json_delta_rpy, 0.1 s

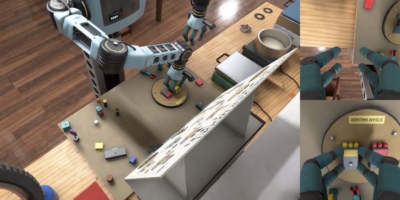R 413 57 909, -1 -3 -100, 5 -100 3, 23, tips 19 -18 129, 19 21 130, -19 21 130, -19 -18 130. L 342 239 1045, 0 0 -100, 4 -100 0, 34, tips 18 25 131, 19 -25 131, -19 -25 131, -19 25 131. Base. Camera 853 -526 1796, -42 40 -81, 67 74 2

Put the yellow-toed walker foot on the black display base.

{"right": {"position": {"x": 0.0, "y": -0.1, "z": 1.1}, "grip": 0.23, "thumb": {"thumb_x": 0.0, "thumb_y": -1.3, "thumb_z": 0.2}, "index": {"index_x": 0.0, "index_y": 3.1, "index_z": 0.0}, "middle": {"middle_x": 0.0, "middle_y": 3.1, "middle_z": 0.0}, "ring": {"ring_x": 0.0, "ring_y": -1.3, "ring_z": 0.1}}}
